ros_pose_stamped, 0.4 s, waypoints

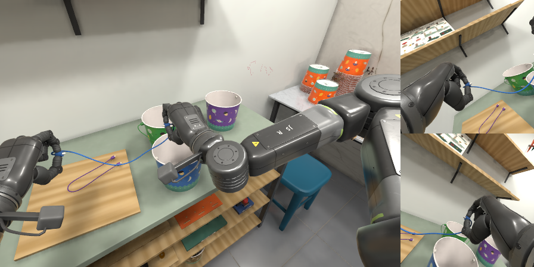R 491 -121 285, 77 20 -60, 62 0 79, 0, tips 18 36 105, 19 56 107, 7 45 62, -10 42 56, -22 42 51. L 489 121 274, 74 -26 -62, -62 9 -78, 0, tips 18 -36 105, 19 -56 107, 7 -45 63, -10 -42 56, -22 -42 51. Base. Camera 89 -35 567, 72 -33 -61, -40 -92 1
right_pose: {position: {x: 0.4910, y: -0.1208, z: 0.2846}, orientation: {x: 0.601, y: 0.664, z: 0.373, w: 0.242}}
right_gripper: {position: 0.0000}
right_thumb: {thumb_x: 0.0177, thumb_y: 0.0363, thumb_z: 0.1052}
right_index: {index_x: 0.0186, index_y: 0.0562, index_z: 0.1072}
right_middle: {middle_x: 0.0067, middle_y: 0.0450, middle_z: 0.0623}
right_ring: {ring_x: -0.0100, ring_y: 0.0422, ring_z: 0.0559}
right_little: {little_x: -0.0220, little_y: 0.0419, little_z: 0.0506}
left_pose: {position: {x: 0.4891, y: 0.1207, z: 0.2741}, orientation: {x: -0.566, y: 0.701, z: -0.369, w: 0.230}}
left_gripper: {position: 0.0000}
left_thumb: {thumb_x: 0.0177, thumb_y: -0.0359, thumb_z: 0.1053}
left_index: {index_x: 0.0187, index_y: -0.0558, index_z: 0.1073}
left_middle: {middle_x: 0.0066, middle_y: -0.0446, middle_z: 0.0629}
left_ring: {ring_x: -0.0099, ring_y: -0.0423, ring_z: 0.0560}
left_little: {little_x: -0.0218, little_y: -0.0419, little_z: 0.0509}
base: {forward: 0.0000, left: 0.0000, turn_left: 0.000}

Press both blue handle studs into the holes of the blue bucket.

right_pose: {position: {x: 0.4911, y: -0.1209, z: 0.2842}, orientation: {x: 0.601, y: 0.664, z: 0.373, w: 0.242}}
right_gripper: {position: 0.0004}
right_thumb: {thumb_x: 0.0198, thumb_y: 0.0517, thumb_z: 0.0967}
right_index: {index_x: 0.0217, index_y: 0.0415, index_z: 0.0982}
right_middle: {middle_x: 0.0067, middle_y: 0.0450, middle_z: 0.0622}
right_ring: {ring_x: -0.0105, ring_y: 0.0417, ring_z: 0.0566}
right_little: {little_x: -0.0214, little_y: 0.0415, little_z: 0.0508}
left_pose: {position: {x: 0.4893, y: 0.1194, z: 0.2834}, orientation: {x: -0.596, y: 0.668, z: -0.376, w: 0.238}}
left_gripper: {position: 0.0005}
left_thumb: {thumb_x: 0.0197, thumb_y: -0.0516, thumb_z: 0.0968}
left_index: {index_x: 0.0219, index_y: -0.0410, index_z: 0.0975}
left_middle: {middle_x: 0.0066, middle_y: -0.0447, middle_z: 0.0628}
left_ring: {ring_x: -0.0104, ring_y: -0.0418, ring_z: 0.0567}
left_little: {little_x: -0.0211, little_y: -0.0411, little_z: 0.0515}
base: {forward: -0.0001, left: 0.0001, turn_left: 0.000}
